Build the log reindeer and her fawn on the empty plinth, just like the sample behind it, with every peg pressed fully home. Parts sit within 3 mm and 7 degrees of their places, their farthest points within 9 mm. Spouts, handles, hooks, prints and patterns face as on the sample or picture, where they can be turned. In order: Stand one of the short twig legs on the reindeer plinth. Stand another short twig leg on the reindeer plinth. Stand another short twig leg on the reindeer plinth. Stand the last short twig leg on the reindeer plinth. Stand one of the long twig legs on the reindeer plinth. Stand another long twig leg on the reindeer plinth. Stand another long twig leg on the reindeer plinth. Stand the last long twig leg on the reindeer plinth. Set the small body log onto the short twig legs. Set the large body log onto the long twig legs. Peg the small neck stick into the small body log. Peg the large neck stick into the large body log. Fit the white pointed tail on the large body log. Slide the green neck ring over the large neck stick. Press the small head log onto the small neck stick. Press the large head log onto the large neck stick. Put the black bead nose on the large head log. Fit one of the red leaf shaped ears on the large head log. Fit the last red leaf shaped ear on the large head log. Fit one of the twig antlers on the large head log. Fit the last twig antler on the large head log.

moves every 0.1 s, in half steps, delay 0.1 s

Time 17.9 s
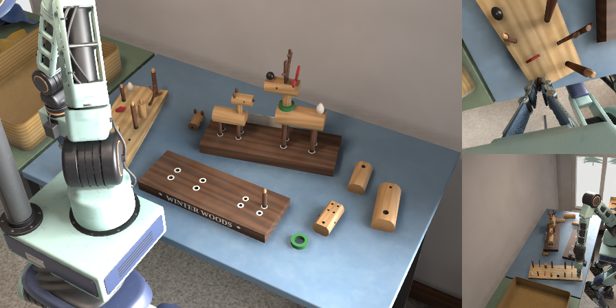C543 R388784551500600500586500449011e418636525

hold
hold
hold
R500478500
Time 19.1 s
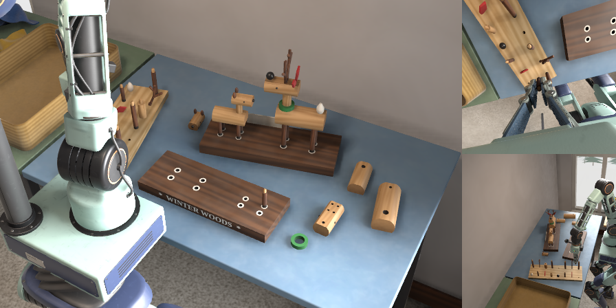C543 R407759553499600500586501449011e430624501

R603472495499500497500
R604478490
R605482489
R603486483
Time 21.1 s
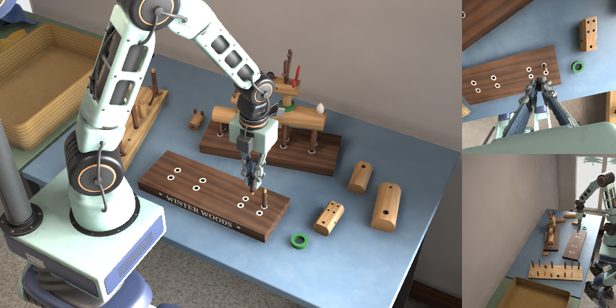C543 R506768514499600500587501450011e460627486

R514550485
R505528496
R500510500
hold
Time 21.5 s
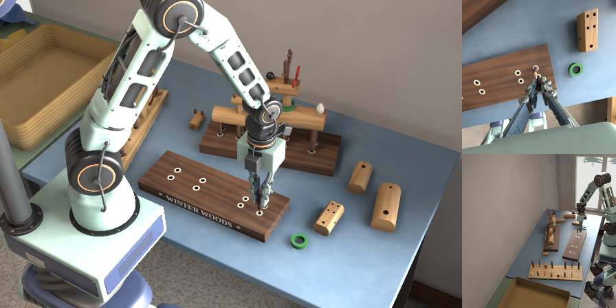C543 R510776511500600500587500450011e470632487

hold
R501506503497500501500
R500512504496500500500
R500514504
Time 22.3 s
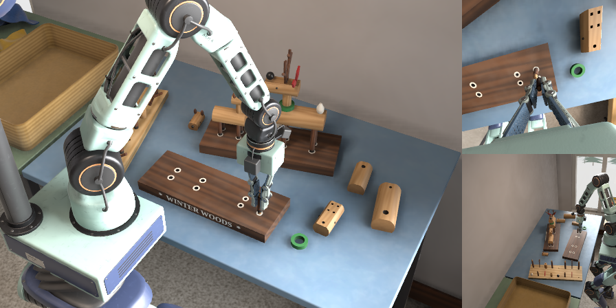C543 R510780511500600498587499450011e472634490

hold
hold
hold
R500506500
R500512500
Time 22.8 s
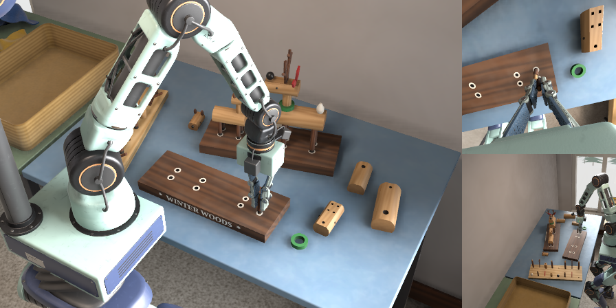C543 R510780511500600498587499450011e472634491

R500514500
R500516500
R500520500
R500524500
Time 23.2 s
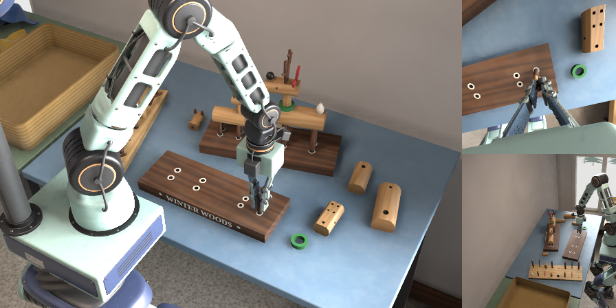C543 R509782511500600498587499450011e473635491

hold
hold
hold
R500508500
R500502500
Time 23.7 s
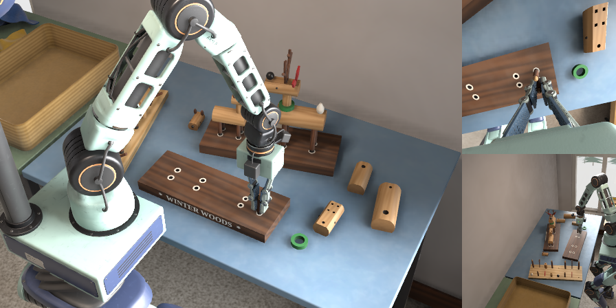C543 R509783511500600498587499450011e474636492

R500500500
R500498500
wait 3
R500500500500500500517
hold
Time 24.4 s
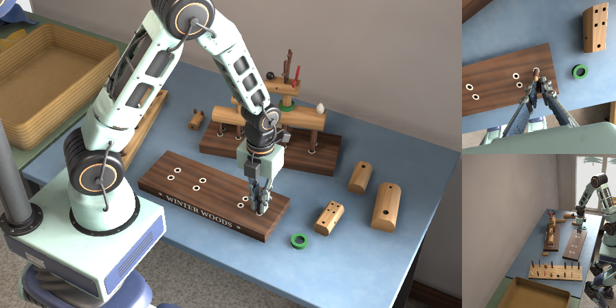C543 R509783511500600498587499450011e474636492

hold
hold
hold
hold
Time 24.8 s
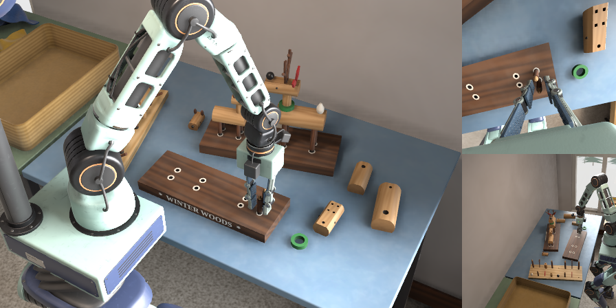C543 R509783511500600498587499450028e474636492

R500478500
R500454500
R497438501
R488434507
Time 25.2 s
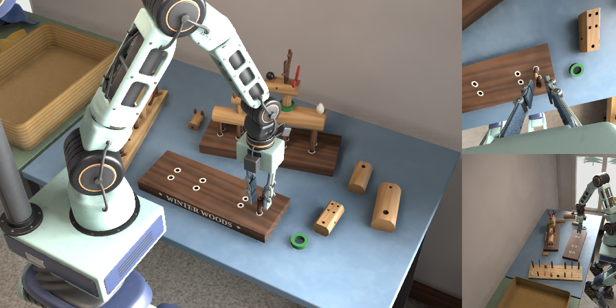C543 R509776511500600498587499450028e470633490

R465440521
R442450534
R426460545
R419470548
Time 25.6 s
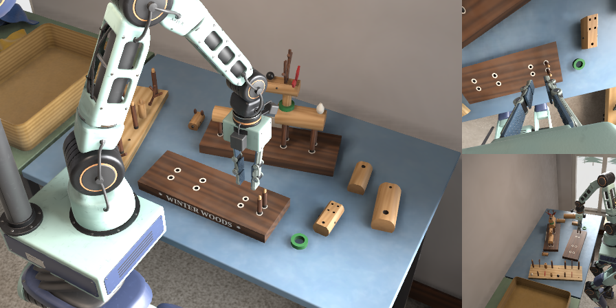C543 R500764516500600498587499450028e457626487

R414476552
R413480551
R412484553
R414486552502500501500
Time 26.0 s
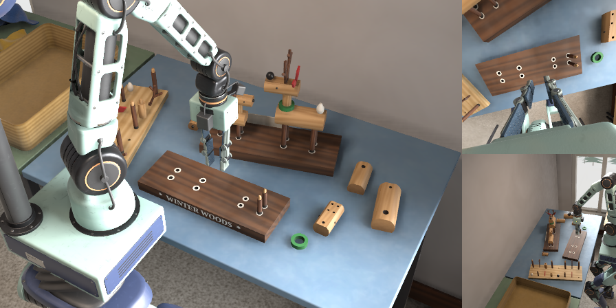C543 R481759527501600498587498450028e444622487

R414488552
R412490553
R412494553502502504500
R413494554
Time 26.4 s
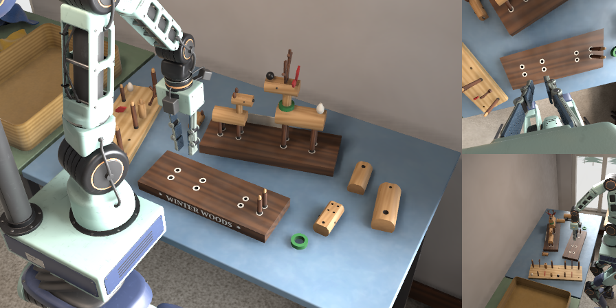C543 R462756538501600498587498450028e436621487

R411496554
R411498554
R411500554502500501500
R411502554
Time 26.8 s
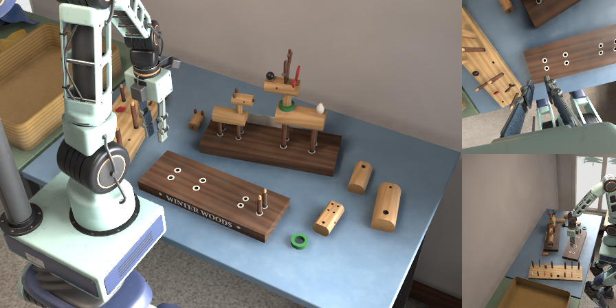C543 R442755550500600498586499449028e434622490

R413506554
R411508554e511514550
R409512553
R412514553503500502500
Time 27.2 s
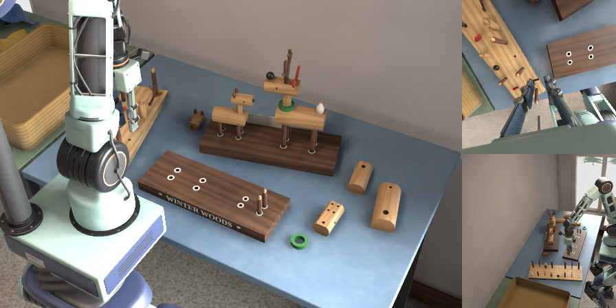C543 R423757561501600498586498449028e435624500

R414518552
R415524550
R420536546
R428546542
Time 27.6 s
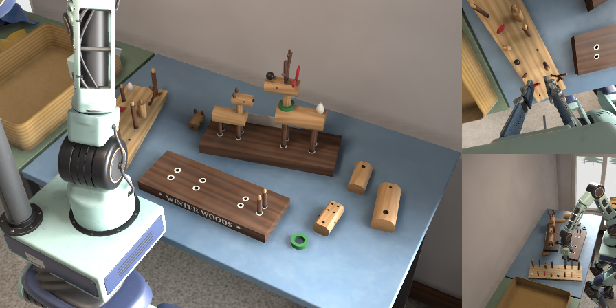C543 R404761572501600499586499450028e433630514

R451548528
R477542514
R491526506
hold
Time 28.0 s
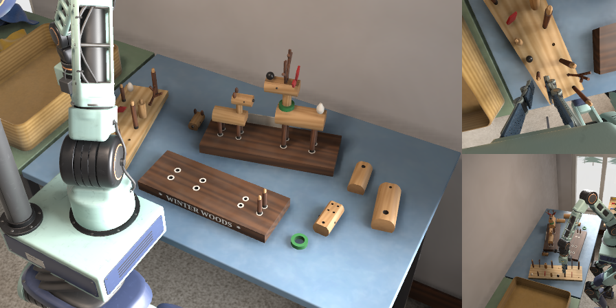C543 R395771577501600499586499449028e428637527

hold
hold
hold
R502516501
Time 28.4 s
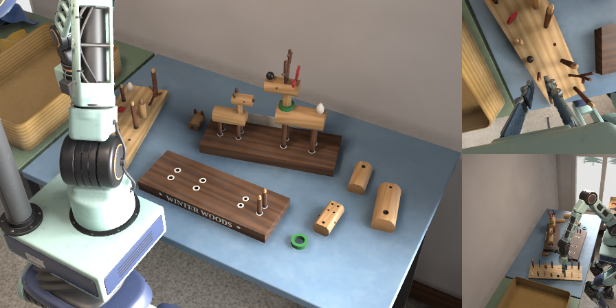C543 R395771577500600499586500449028e428637528

R503534499
R503548499
R500550500
R500540500
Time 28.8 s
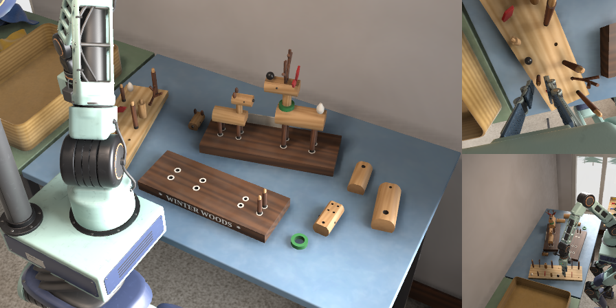C543 R395779577500600499586499449028e427640532

R500528500
R500514500
hold
hold
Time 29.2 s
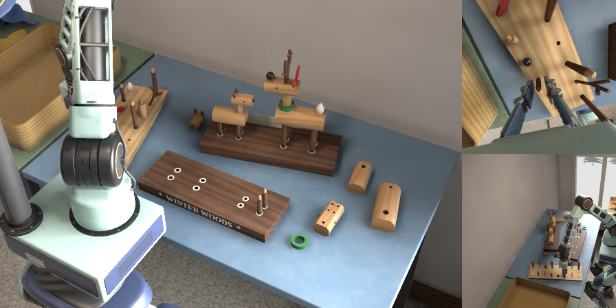C543 R395784577500600499586500449028e425644535

R500498500500502500472
hold
hold
hold
hold
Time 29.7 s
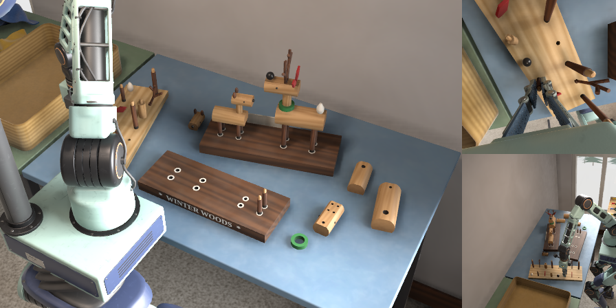C543 R395784577500600499586499449011e425644535

hold
hold
hold
R500478500
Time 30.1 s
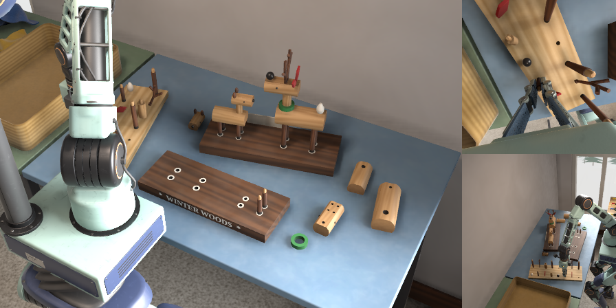C543 R395784577500600499586500449010e425644535

R502452501
R504428498e523466457
R510410495
R528408487
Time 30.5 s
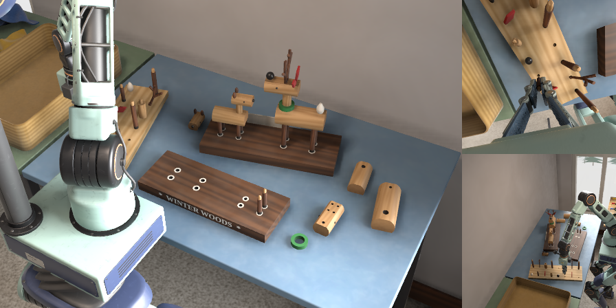C543 R396772577500600500586500449010e428639530

R544418476
R565434466
R578450460
R586468455
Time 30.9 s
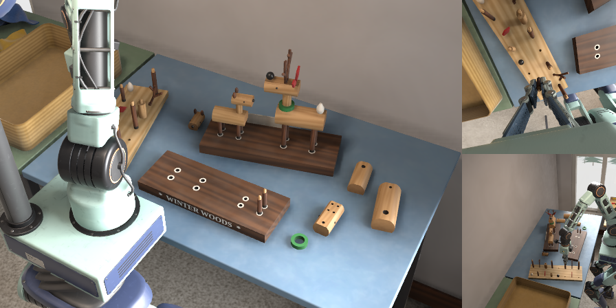C543 R407755571500600500586500449010e432629513

R592480452498498499500
R592490452
R592496452
R593504451
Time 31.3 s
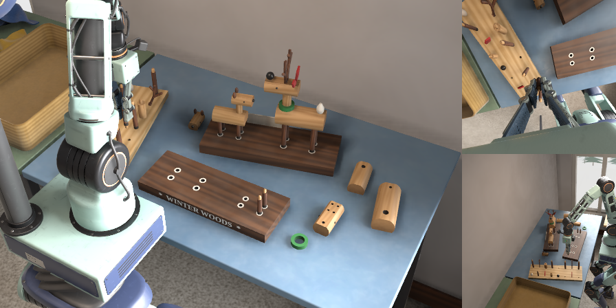C543 R427751561499600500586501450010e434623498

R591508451
R592512452
R591514451
R591518451
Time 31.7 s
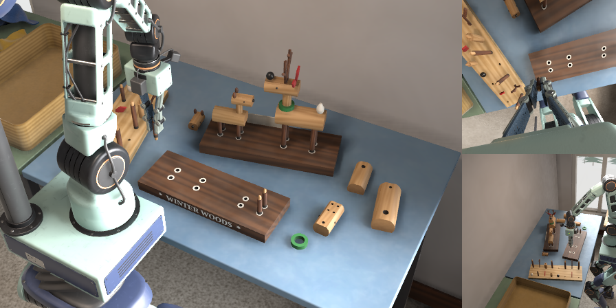C543 R447753551499600500586501449010e435622491

R590522453
R589524455
R589526455
R587528454
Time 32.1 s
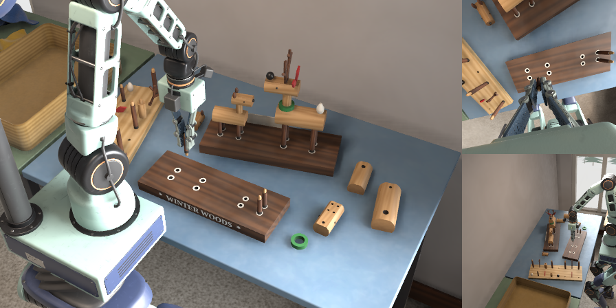C543 R466758541499600500586501449010e440622490

R586530455
R586534455
R586538455498498499500
R582542458e567524503
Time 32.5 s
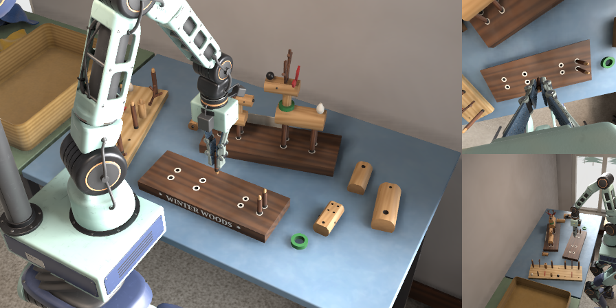C543 R485765531499600500586501450010e450625491

R577544461e568526501
R557542470e556524502
R535536482
R517520492
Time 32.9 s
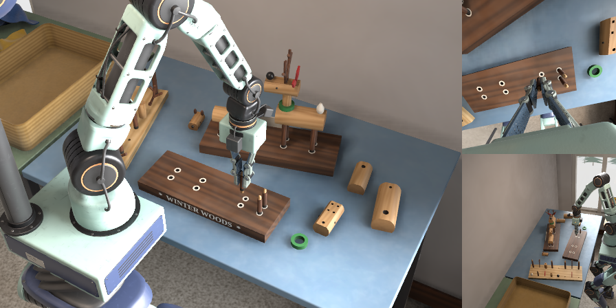C543 R500775524499600499587501450010e465631492

hold
hold
hold
hold
